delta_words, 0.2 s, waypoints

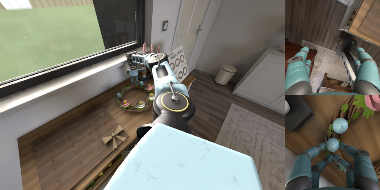R -71 523 674, 0 100 0, 16 0 -99, 25, tips 18 -20 130, 19 22 131, -19 7 132, -19 -6 131. L -389 304 -248, 0 100 0, 39 0 92, 112, tips 19 66 131, 19 -66 131, -19 -66 131, -19 66 131. Base. Head -67 45. Camera 587, 0 71 70, 100 0 0

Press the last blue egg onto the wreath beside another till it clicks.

R up 1 near 1 tipaway 0 open 11t500491500i500508500m500512500r500487500 L right 0 B500500500
